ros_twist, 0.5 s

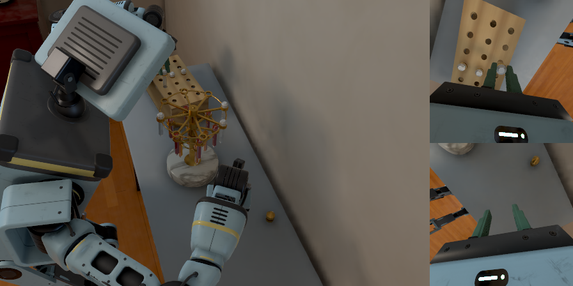R 479 -173 221, 6 25 -97, 97 -26 0, 45. L 380 507 181, 11 -24 -96, -92 -39 -1, 20. Base. Camera 282 -807 1220, 16 65 -74, 98 -18 5

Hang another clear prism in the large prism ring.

right_twist: {linear: {x: 0.000, y: 0.000, z: 0.000}, angular: {x: 0.00, y: 0.00, z: 0.00}}
right_gripper: {position: 0.045}
left_twist: {linear: {x: -0.009, y: -0.111, z: 0.176}, angular: {x: 0.00, y: 0.01, z: -0.11}}
left_gripper: {position: 0.000}
cmd_vel: {linear: {x: 0.000, y: 0.000}, angular: {z: 0.000}}
